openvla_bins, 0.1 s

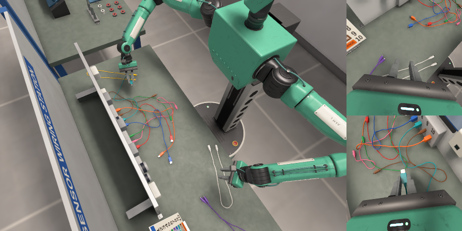R -271 -221 1370, 11 88 45, -97 19 -14, 16. L 236 281 1032, -57 19 80, 37 -81 46, 28. Base. Camera 1216, 3 -48 -88

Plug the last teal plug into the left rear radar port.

125 131 124 129 142 152 0 128 128 128 128 128 128 65 128 128 128
